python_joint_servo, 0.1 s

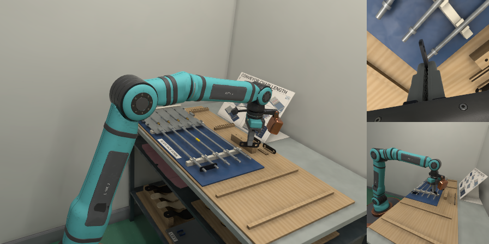R joints -26 15 85 0 79 35, 738 327 120, 0 0 -100, 15 99 0, 3. Camera 266 -774 705, 14 90 -40, 99 -13 7
arm.servo_j([-0.449, 0.267, 1.485, 0.003, 1.385, 0.603])
arm.gripper.move(0.003)

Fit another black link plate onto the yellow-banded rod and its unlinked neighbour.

arm.servo_j([-0.428, 0.178, 1.601, 0.002, 1.359, 0.234])
arm.gripper.move(0.000)
